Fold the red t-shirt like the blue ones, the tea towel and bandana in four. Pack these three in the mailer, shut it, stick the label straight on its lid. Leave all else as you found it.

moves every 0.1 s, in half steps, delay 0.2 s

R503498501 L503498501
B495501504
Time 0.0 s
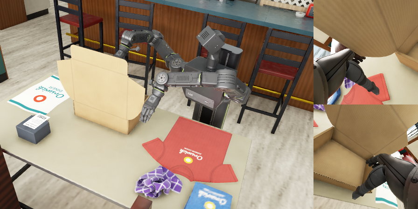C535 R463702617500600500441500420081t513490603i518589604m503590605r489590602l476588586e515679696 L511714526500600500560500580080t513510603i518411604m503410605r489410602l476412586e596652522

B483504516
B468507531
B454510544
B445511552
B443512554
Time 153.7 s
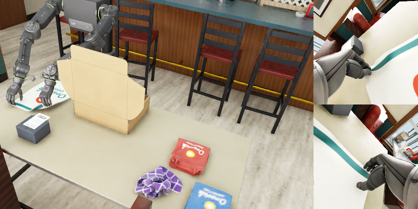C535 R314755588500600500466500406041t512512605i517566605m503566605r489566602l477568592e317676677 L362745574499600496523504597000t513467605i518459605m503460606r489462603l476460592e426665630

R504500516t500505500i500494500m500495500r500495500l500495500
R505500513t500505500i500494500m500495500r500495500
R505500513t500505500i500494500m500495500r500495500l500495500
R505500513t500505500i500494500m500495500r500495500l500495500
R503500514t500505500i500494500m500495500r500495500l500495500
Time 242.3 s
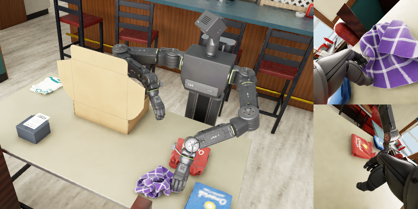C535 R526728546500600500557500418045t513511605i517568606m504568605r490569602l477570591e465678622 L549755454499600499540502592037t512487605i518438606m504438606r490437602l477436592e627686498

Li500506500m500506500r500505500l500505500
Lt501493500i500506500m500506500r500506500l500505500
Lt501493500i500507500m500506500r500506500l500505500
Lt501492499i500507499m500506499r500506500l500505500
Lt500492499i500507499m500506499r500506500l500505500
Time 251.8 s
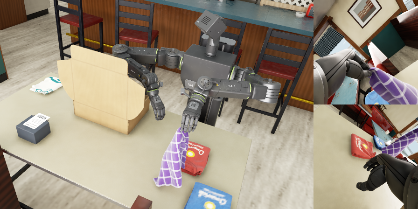C535 R526728546500600500557500418045t513511605i517568606m504568605r490569602l477570591e465678622 L546676457484592463536540584000t512470605i517460605m503458605r490462602l477460592e638649501

R501496502 L503496501
R501486502e499484498 L503486501e500486500
R503470501e499468498 L503470501e500470500
R503452501e499450498 L504452503e500452500
R503436501e499442498 L504436503e500442500
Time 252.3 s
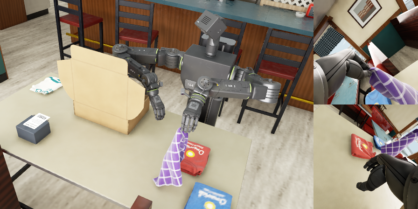C535 R526727546500600500557500418045t513511605i517568606m504568605r490569602l477570591e465676622 L546675457484592463536540584000t512470605i517460605m503458605r490462602l477460592e638647501

R503426501e500436500 L504426503e498436501
R503428501e500436500 L503426501e498436501
R503432501e499436498 L501432502e498438501
R503438501e499440498 L501438502e498442501
R503444501e499444498 L501444502e500446500
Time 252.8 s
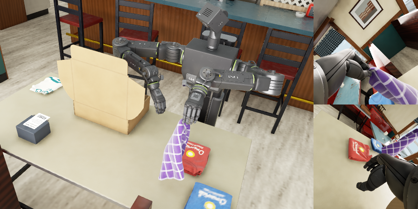C535 R526716546500600500557500418045t513511605i517568606m504568605r490569602l477570591e465666622 L546663457484592463536540584000t512470605i517460605m503458605r490462602l477460592e638638501

R503446501e499446498 L504446503e500448500
R503448501e500448500 L504448503e500450500
R503454501e499452498 L504454503e501454497
R503468501e499460498 L503468501e501462497
hold
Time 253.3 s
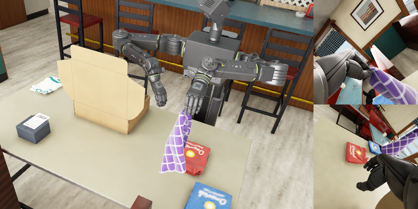C535 R526704546500600500557500418045t513511605i517568606m504568605r490569602l477570591e465655622 L546652457484592463536540584000t512470605i517460605m503458605r490462602l477460592e638626501

hold
hold
hold
hold
hold
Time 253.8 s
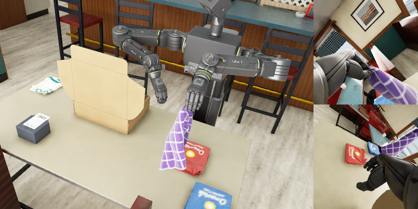C535 R526701546500600500557500418045t513511605i517568606m504568605r490569602l477570591e465650622 L546648457484592463536540584000t512470605i517460605m503458605r490462602l477460592e638621501

hold
B493500500
B480500500
B465500500
B452500501
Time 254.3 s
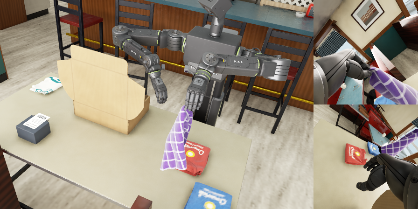C535 R526701547500600501557500418045t513511605i517568606m504568605r490569602l477570591e466650625 L546649458484592463536540584000t512470605i517460605m503458605r490462602l477460592e640621504

B443500501
B437500501
R502500499 B437500500
R500502496500500500500 L499504494500500500500 B441500500
L500502496 B450500501
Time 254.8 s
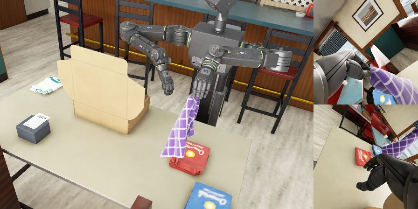C535 R538700573500600500557500418045t513511605i517568606m504568605r490569602l477570591e478650651 L558648484484591463536541584000t512470605i517460605m503458605r490462602l477460592e651621530

B461500501
B475500500
hold
hold
hold
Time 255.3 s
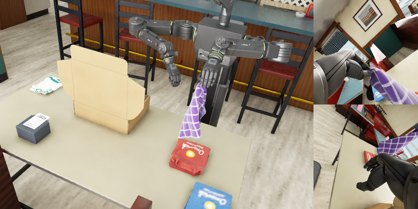C535 R546700591500600500557500418045t513511605i517568606m504568605r490569602l477570591e484650666 L566648503484591462536541584000t512470605i517460605m503458605r490462602l477460592e658622545

hold
hold
hold
hold
hold
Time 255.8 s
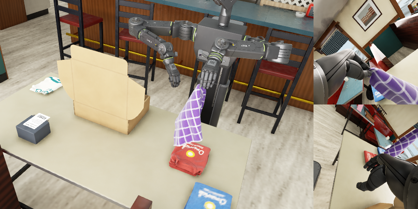C535 R545701590500600500557500418045t513511605i517568606m504568605r490569602l477570591e484650666 L566649501484592463536540584000t512470605i517460605m503458605r490462602l477460592e658621546

hold
hold
hold
hold
L504498503
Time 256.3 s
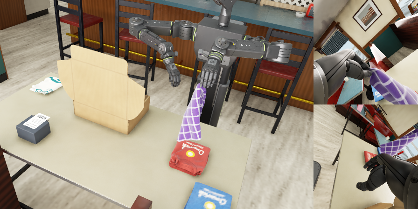C535 R545701590500600500557500418045t513511605i517568606m504568605r490569602l477570591e484650666 L566648502484592463536540584000t512470605i517460605m503458605r490462602l477460592e658621546

hold
L504500503
L506500508
L511498517
L515496526e512486505
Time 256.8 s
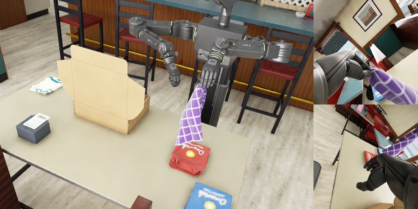C535 R545701590500600500557500418045t513511605i517568606m504568605r490569602l477570591e484650666 L566648502484591463536540584000t512470605i517460605m503458605r490462602l477460592e658621546

L521496537e519474511
L525498545e522462516
L530498554e525458519
L533498560e527454522
L534498563e527452527
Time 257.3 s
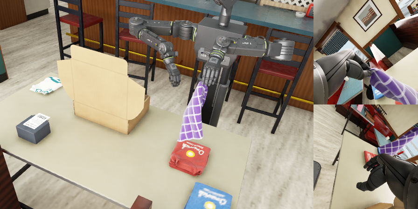C535 R545701590500600500557500418045t513511605i517568606m504568605r490569602l477570591e484650667 L569648507484591463536541584000t512470605i517460605m503458605r490462602l477460592e661618547

L535498565e526450529
L534496563e523452531
L533496560e521452532
L528498551e516458528
L524498544e513464525
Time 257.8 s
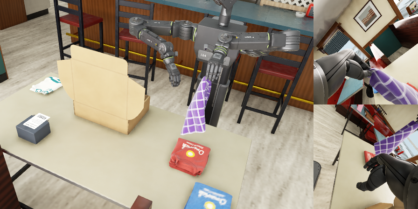C535 R545701590500600500557500418045t513511605i517568606m504568605r490569602l477570591e484650666 L575648519484591462536541584000t512470605i517460605m503458605r490462602l477460592e667609552

L518498531e508472521
L512498523e505476518
Le499484512
hold
L505498504
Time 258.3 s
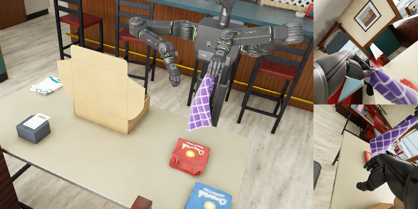C535 R545701591500600500557500418045t513511605i517568606m504568605r490569602l477570591e484650666 L579648527484591463536541584000t512470605i517460605m503458605r490462602l477460592e669602557

hold
hold
hold
hold
hold
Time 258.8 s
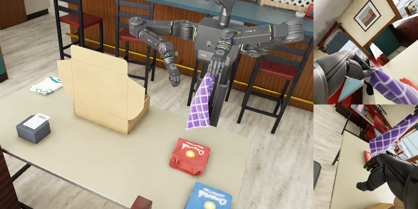C535 R545701590500600500557500418045t513511605i517568606m504568605r490569602l477570591e484650666 L579648528484591463536540584000t512470605i517460605m503458605r490462602l477460592e669600558

hold
hold
hold
hold
hold
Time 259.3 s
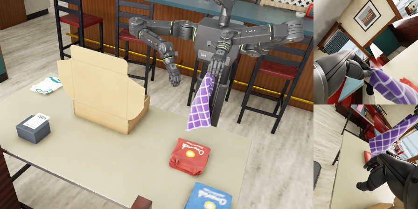C535 R545701590500600500557500418045t513511605i517568606m504568605r490569602l477570591e484650666 L579648528484591463536540584000t512470605i517460605m503458605r490462602l477460592e669600558

hold
hold
hold
hold
hold
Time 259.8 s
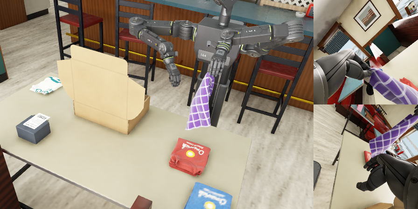C535 R545701590500600500557500418045t513511605i517568606m504568605r490569602l477570591e484650666 L579648528484591463536540584000t512470605i517460605m503458605r490462602l477460592e669600558

hold
hold
hold
hold
hold
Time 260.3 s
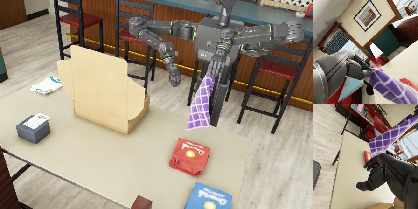C535 R545701590500600500557500418045t513511605i517568606m504568605r490569602l477570591e484650666 L579648528484591463536540584000t512470605i517460605m503458605r490462602l477460592e669600558

hold
hold
hold
hold
hold
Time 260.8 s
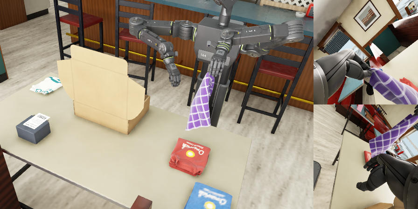C535 R545701590500600500557500418045t513511605i517568606m504568605r490569602l477570591e484650666 L579648528484591463536540584000t512470605i517460605m503458605r490462602l477460592e669600558

hold
hold
hold
hold
hold
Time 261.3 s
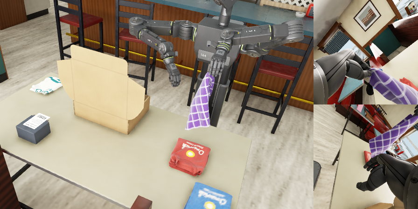C535 R545701590500600500557500418045t513511605i517568606m504568605r490569602l477570591e484650666 L579648528484591463536540584000t512470605i517460605m503458605r490462602l477460592e669600558

hold
hold
hold
hold
hold
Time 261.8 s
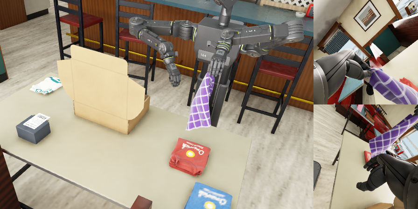C535 R545701590500600500557500418045t513511605i517568606m504568605r490569602l477570591e484650666 L579648528484591463536540584000t512470605i517460605m503458605r490462602l477460592e669600558

hold
hold
hold
hold
hold
